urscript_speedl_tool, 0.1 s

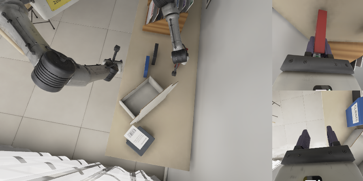R -93 927 491, 10 75 66, 99 0 -15, 52. L 305 1018 577, 30 85 43, -84 2 54, 21. Camera 1891, 2 94 33, 100 -3 0

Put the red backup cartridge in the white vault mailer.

speedl(in_tool([0.000, 0.000, 0.000, 0.00, 0.00, 0.00]), a=5) # right
rq_move(115) # right
speedl(in_tool([-0.027, 0.002, -0.044, 0.10, 0.11, -0.66]), a=5) # left
rq_move(255) # left
